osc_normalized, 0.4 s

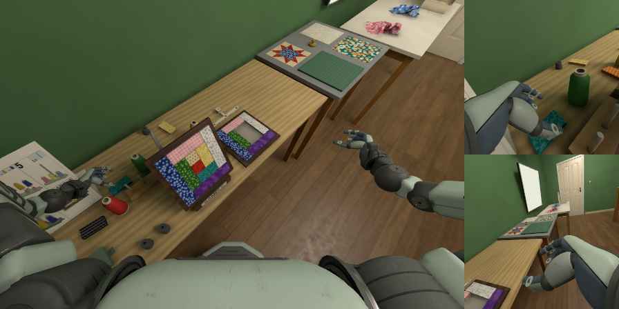R 499 -379 256, 68 57 -46, 65 -76 0, 34, tips 13 7 105, 13 71 106, 5 36 62, -8 34 55. L 424 485 89, 29 -52 -81, -86 -50 1, 41, tips 12 -3 105, 13 -75 105, 6 -36 62, -9 -34 55. Base. Head 0 58. Camera 122 0 750, 53 0 -85, 0 -100 0

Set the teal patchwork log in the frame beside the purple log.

[0.000, 0.000, 0.000, 0.000, 0.000, 0.000, 0.19, 0.000, 0.000, 0.000, 0.000, 0.000, 0.000, 0.000, 0.000, 0.000, 0.000, 0.000, 0.000, -0.044, 0.056, -0.136, 0.061, 0.030, -0.038, -0.01, 0.000, 0.000, 0.000, 0.000, 0.000, 0.000, 0.000, 0.000, 0.000, 0.000, 0.000, 0.000, 0.000, 0.000, 0.000, 0.000, 0.000]
